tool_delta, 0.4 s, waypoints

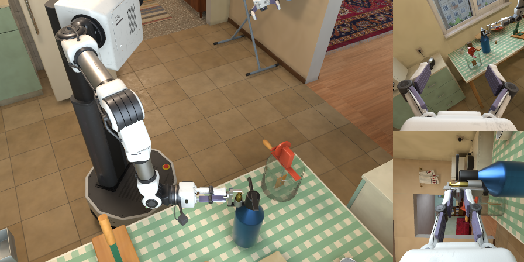R 81 916 616, 100 0 0, 0 100 -8, 21. L 310 697 1415, 11 7 -99, -91 40 -7, 96. Camera 1192, 0 71 70, 100 0 0

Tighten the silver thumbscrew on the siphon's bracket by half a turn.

R501499489500500500511 L500500500
